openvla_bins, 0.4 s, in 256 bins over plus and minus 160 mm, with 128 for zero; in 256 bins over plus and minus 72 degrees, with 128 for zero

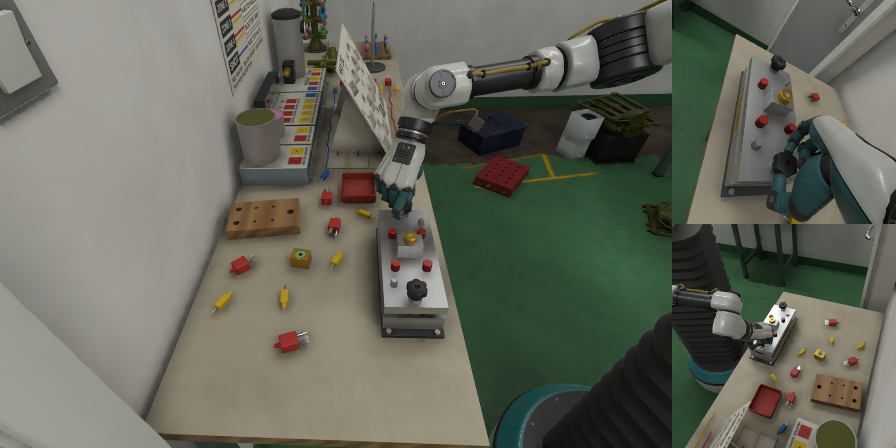R 133 -27 724, 3 74 67, -47 60 -64, 15, tips 18 26 107, 18 67 108, 6 45 63, -10 43 56, -22 42 51. Base. Camera 550, -4 -74 -67

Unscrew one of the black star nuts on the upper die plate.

127 129 127 126 93 96 0 128 123 130 127 135 132 128 128 128 128 128 128 128 128 128 128 128 128
